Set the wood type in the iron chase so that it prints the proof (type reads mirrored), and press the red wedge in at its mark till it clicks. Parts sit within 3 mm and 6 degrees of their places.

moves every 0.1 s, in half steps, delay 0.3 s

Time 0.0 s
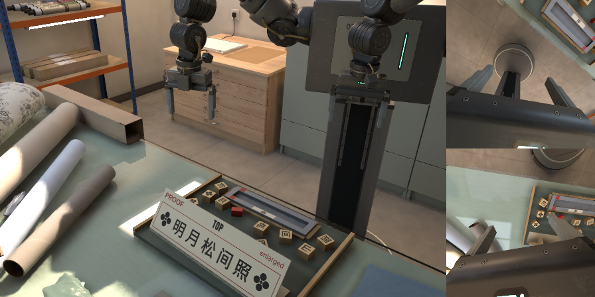C529 R478612505500600500595500468110e474503554 L586608485500600500405500532110e630498463

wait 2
R496498501
R492496502498502500500
R487494505496502501500
R481492507494504501500
R476492510492504502500
R472490511492506502500
R468490514492506502500
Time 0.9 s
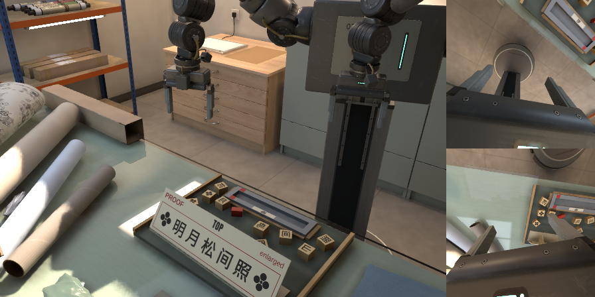C529 R476611505500600499594500467110e473503556 L585608485500600500405500532110e630498463

R465490517490506500500
R463492519488506501500
R462494521488506501500
R462498521488506501500
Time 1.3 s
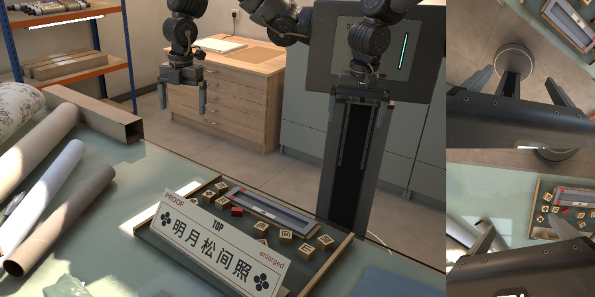C529 R471609507499600494593499464110e472505564 L585608485500600500405500532110e630498463

R466502520487506499500e485542565
R467508518485504497500e483552568
R471514515485504497500e484558563
R476518512485502497500e486560555
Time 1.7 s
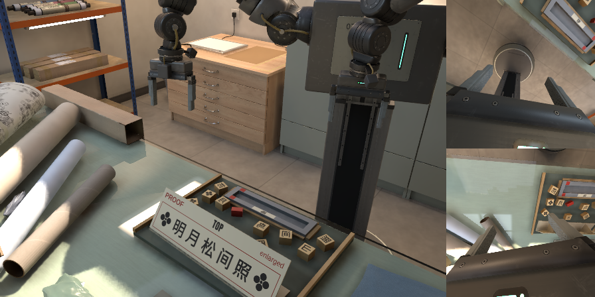C529 R463608511498599485592496460110e470509576 L585608485500600500405500532110e630498463

R483522506486500495500e484566547
R487528499486496495500e481578542
R494534491486494495500e481582531
R500536482486490495500e480584521
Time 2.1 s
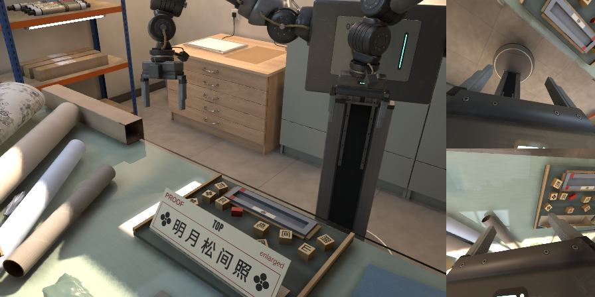C529 R457610514500597475590489459110e467521589 L585608485500600500405500532110e630498463

R506536472486488493500e480586511
R513536460486484495500e479588497
R520534448487480497500e478582478
R528532438487478497500e479576464
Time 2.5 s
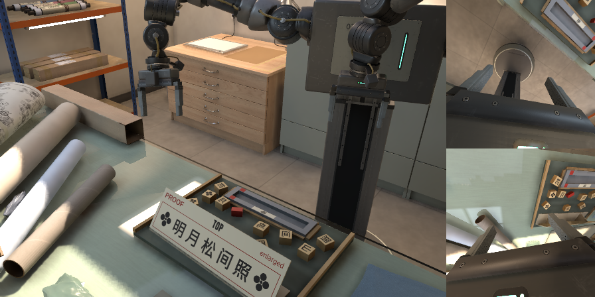C529 R455617513505594465591482464110e463537596 L585608485500600500405500532110e630498463

R537526430489474496500e476570452
R545522421489470498500e479568437
R553514411490466500500e480558423 Le500500500
R558506408490464500500e481544412
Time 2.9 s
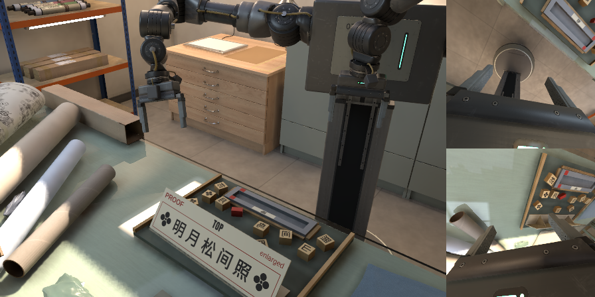C529 R459624503514590458594476478110e458553593 L585608485500600500405500532110e630498463

R563494401491460504500e487530400
R569486401492456508500e488514388
R565478409492458510500e495500392
R560470414493458514500e502484395
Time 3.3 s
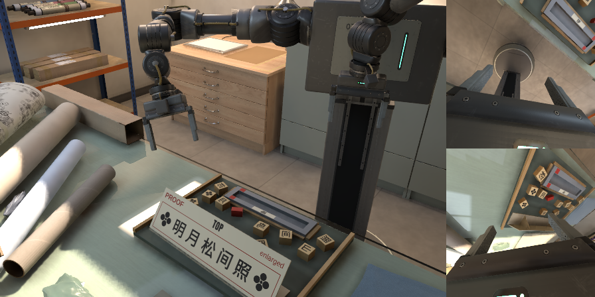C529 R469627487524586456596474501110e455565578 L585608485500600500405500532110e630498463

R555464421496460517500e508470393
R547462431499464521500e511454399
R540462443501468520500e516444412
R531464458505476521500e520440421
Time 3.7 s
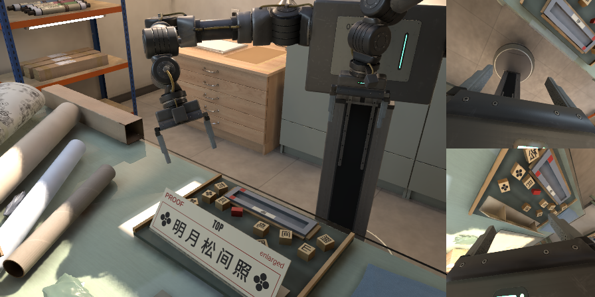C529 R482623468531586460593481531110e454566556 L585608485500600500405500532110e630498463

R519472477511486520500e522438435
R507482494517496519500e522436447
R493492512520506516500e522438462
R483498525524516515500e518446473
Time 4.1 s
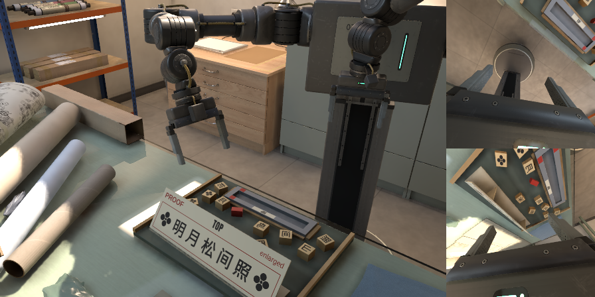C529 R490616456527590467585493552110e457556538 L586608485500600500405500532110e630498463

R475504535524522513500e516454482
R472506538523526511500e514460489
R472506538521526509500e511466493
R474504537518526508500e509472496
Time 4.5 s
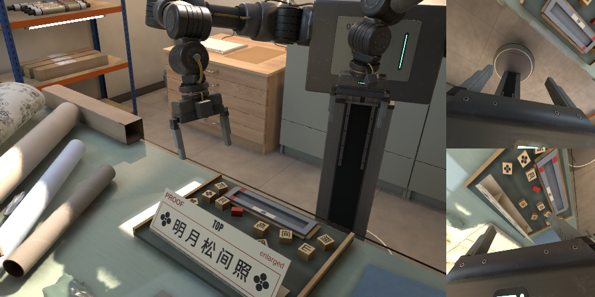C529 R490614457516597479587497549110e461543530 L586608485500600500405500532110e630498463

R475504535516524508500e508474498
R476502530512520507500e508478498
R481500525510516508500e506482499
R486500520507512504500e506488499
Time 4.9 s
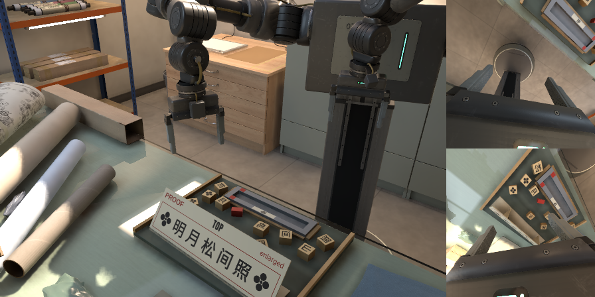C529 R484615465506599492595497532110e463536528 L585608485500600500405500532110e630498463

R491500513505508503500e504492499
R496500507502504501500
R499500502502502501500
hold
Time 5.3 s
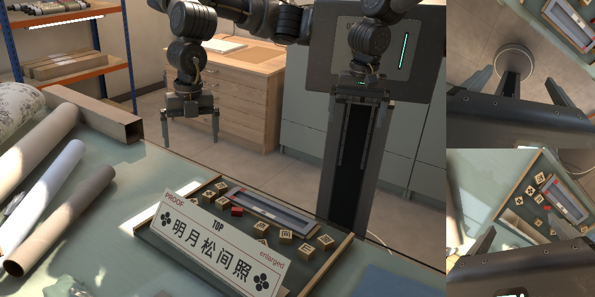C529 R480616470501600499598499520110e464533528 L585608485500600500405500532110e630498463

hold
hold
R500502502500500500460
R500508502500500500460e502494500
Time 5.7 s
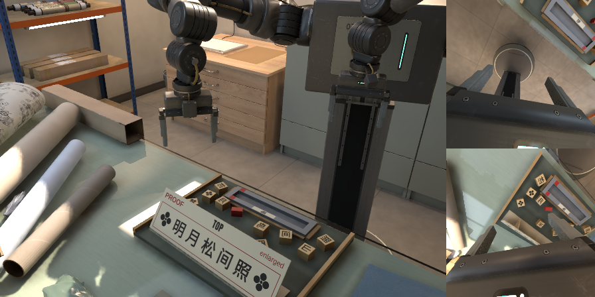C529 R479616471500600500598500518110e465532528 L585608485500600500405500532110e630498463

R500526500500500500460
R501548498500500500460
R502574500500500500460
R500594500498500500471
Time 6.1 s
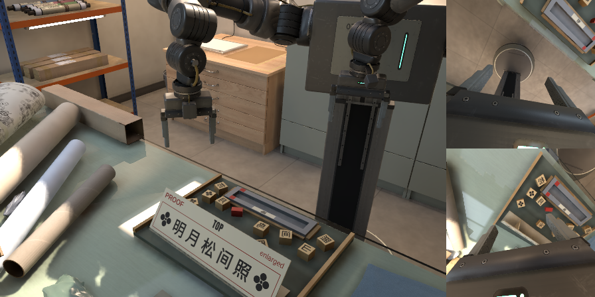C529 R479617471500600500598500518095e465532528 L585608485500600500405500532110e630498463

R500606500e494556483
R500608500e497556480
R500602500e499554480
R500588500e497558486
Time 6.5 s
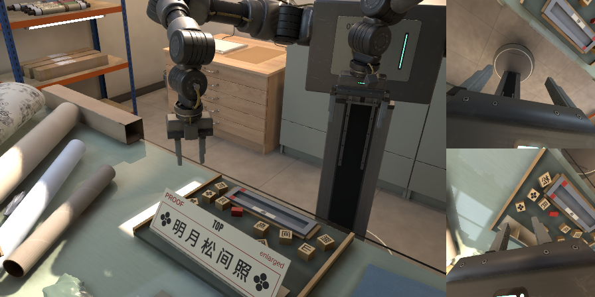C529 R479633471500600500598500518044e464539525 L585608485500600500405500532110e630498463

R500566500
R500544500
R502520500
R502506500500500500500
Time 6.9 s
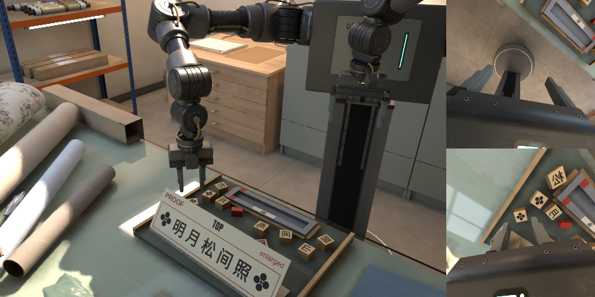C529 R479652471500600500598500518044e463550521 L586608485500600500405500532110e630498463

hold
hold
hold
R498514500
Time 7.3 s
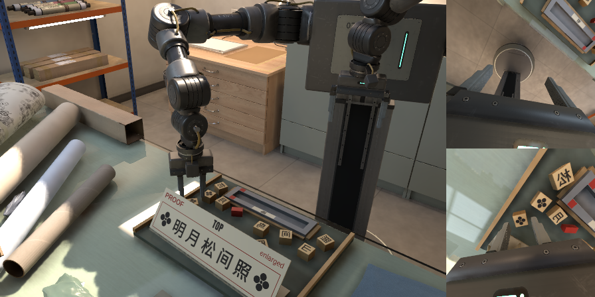C529 R479656471500600500598500518044e464555520 L586608485500600500405500532110e629498463

R498526500500498500500
R500530500
R500526500
hold
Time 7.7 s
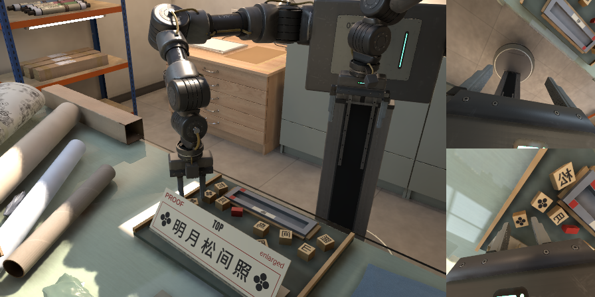C529 R479658471500600500598500518044e464555520 L585608485500600500405500532110e629498463

hold
R500500500
hold
hold
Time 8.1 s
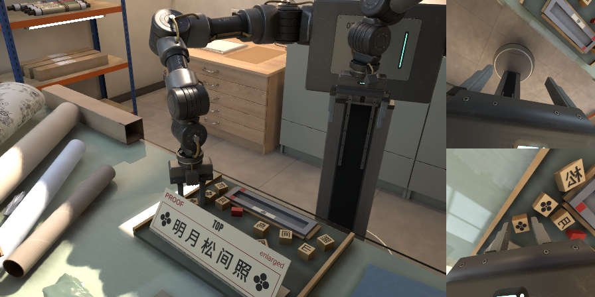C529 R479662471500600500598500519044e464558519 L585608485500600500405500532110e629498463

R500500500500500500476 L503500495500498500500
R500498500 L507500486500496500500
R502490500 L516500465500488500500
R502478500 L528500444500480500500
R502464500 L541500429500474500500
R502454500 L547500421500472500500
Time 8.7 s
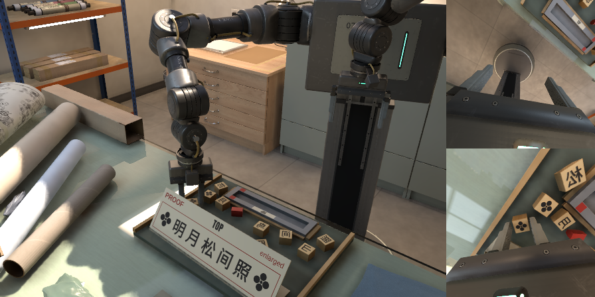C529 R479662471500600500598500519031e464558519 L586608484500600500405500531110e630498462

R514450497500496500500 L553500420500472500500
R529456493500490500500e508470492 L556500423500470500500e574504472
R564472483500482500500e521476466 L561500426500470500500
R596486473502472500500e535484440 L565498429498470500500
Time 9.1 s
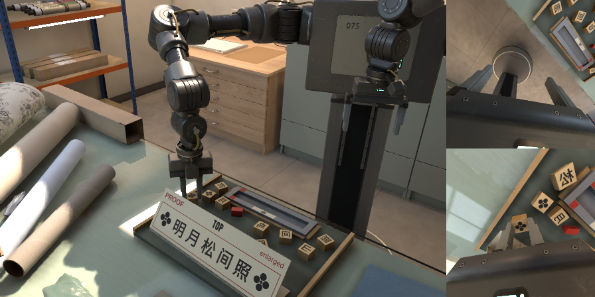C529 R479656471500600500598500519029e463555521 L593608471500600500401500515110e640499455

R619494465502466500500e547492423 L570498432498470500500
R627498464500464500500e555496419 L571500436500472500500
R631498465500464500500e563498417 L567500443500474500500e578522475
R631498465500462498500e572500415 L559500455500478498500e570526475
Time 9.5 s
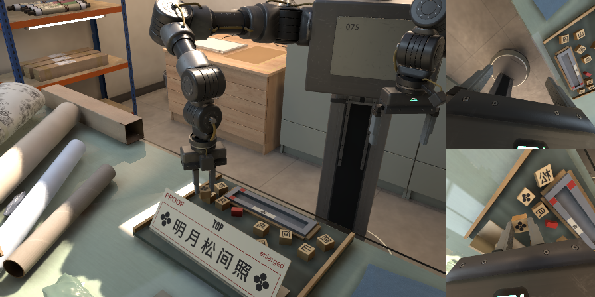C529 R491650468500600500595500530029e467550515 L605608456500600500400500494110e656500449

R631500465500462498500e579500417 L543500471500484498500
R631500465500462498500e590502419 L523500484500490498500
R624500466500464500500e590500427 L507500494
R612504469500468500500e590508436
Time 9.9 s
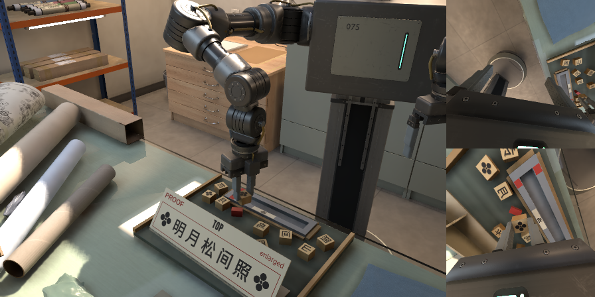C529 R517650460500600500584500554029e480549498 L618608444500600500403500476110e672504445

R583512476500476500500e566510456
R550520486500486498500
R519528495
R506528499
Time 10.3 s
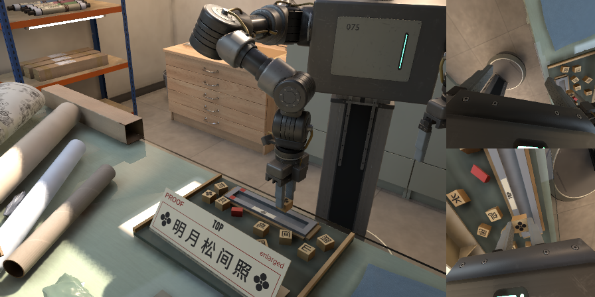C529 R542650454500600500568500573029e498550483 L622608442500600500404500472110e674505444

R498524500500500500500
R500516500
R500508500
R500504500
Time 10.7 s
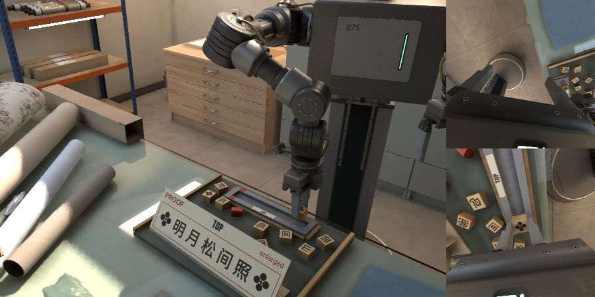C529 R549655452501600500564499577029e504554479 L621608442500600500404500472110e674505445

hold
hold
hold
R500502500
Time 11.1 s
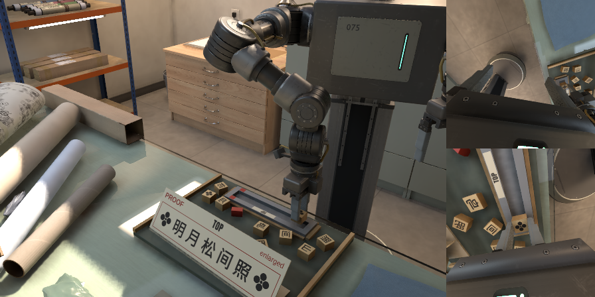C529 R549657452500600501564499577029e504556479 L622608442500600500404500472110e674505445

R501506498498500500500
R503510495
R503510495
R503510495
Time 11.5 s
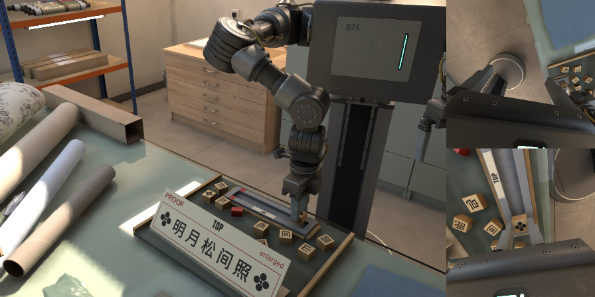C529 R548658452500600500564499577029e504556479 L621608442500600500404500472110e674505445

R505510497
R505510497
R503508497
R501506498500500502510
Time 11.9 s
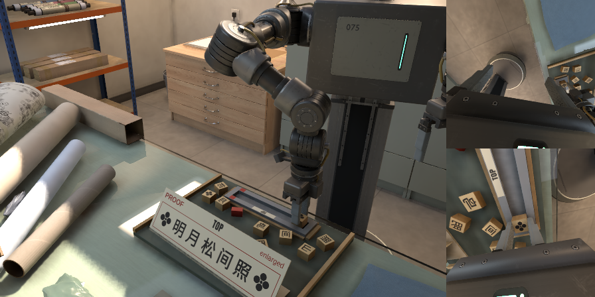C529 R549660451500600500564500577029e505558478 L621608442500600500404500472110e674505445

R502504500500500502509
hold
hold
hold
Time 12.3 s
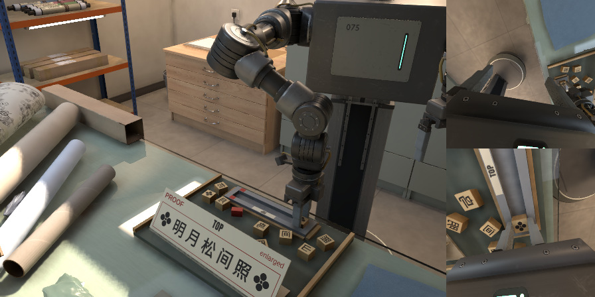C529 R550661450500600500563500577029e506559478 L621608442500600500404500472110e674505445

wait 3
R500490500
R500480500
R500466500500498500500
R501458498500492500506
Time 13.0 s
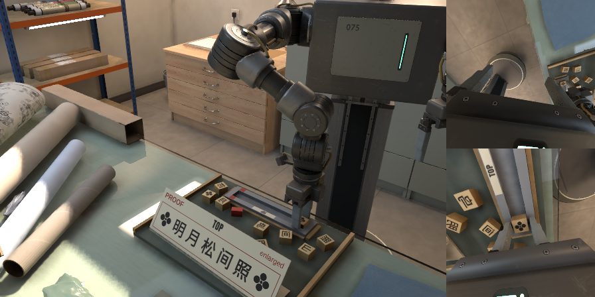C529 R550661450499600500563500577038e507559477 L621608442500600500404500472110e674505445

R509460486500472498500e512464497
R517472475500450500500e528468489
R524484463500430500500e539472484
R530496460500418500500e547480483
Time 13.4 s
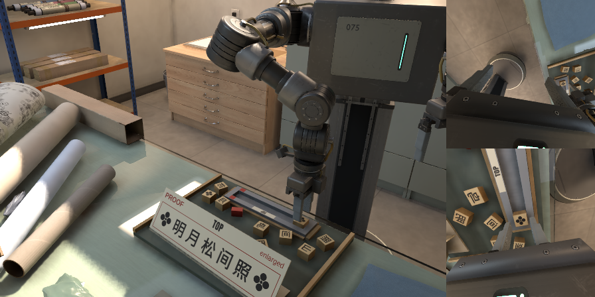C529 R550654450500600500560500580038e506555478 L621608442500600500404500472110e674505445

R531498458500412500500
R531500458500412500500
R529502458500414500500
R526510463500422500500
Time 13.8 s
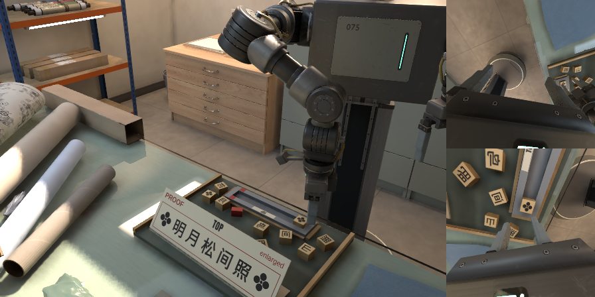C529 R555652443500600500515500599044e513549475 L622608442500600500404500472110e674505445

R518516473498444500500
R511518485498468500500
R503516495
R501512498
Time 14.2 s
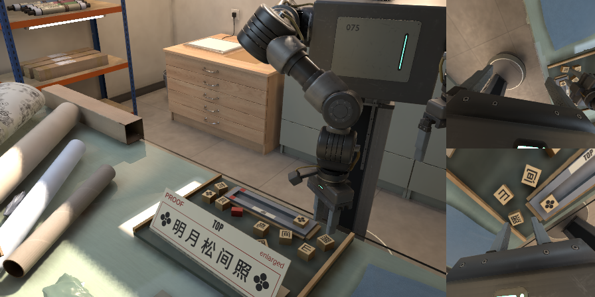C529 R561653435500600500459500591044e524548472 L621608442500600500404500472110e674505445

R500508500
R500504500500500500500
hold
hold
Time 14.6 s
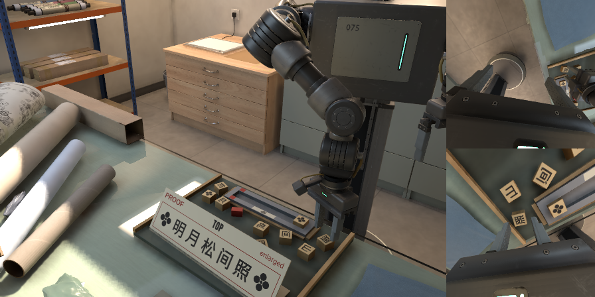C529 R562656433500600500451500587044e527550471 L621608442500600500404500472110e674505445

hold
R500514498500498500500
R501526496e497532497
R501532498
R500526498 L500500500
R500516502
